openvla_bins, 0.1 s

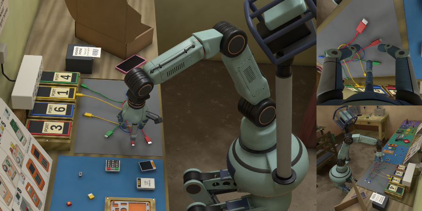R -91 86 1810, -12 63 77, -84 35 -42, 49, tips 0 -33 146, 28 16 147, -28 16 147. Base. Camera 1227, 9 -79 -61

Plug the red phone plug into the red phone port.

129 130 128 128 127 127 87 128 128 128 128 128 128 128 128 128 128 128 128
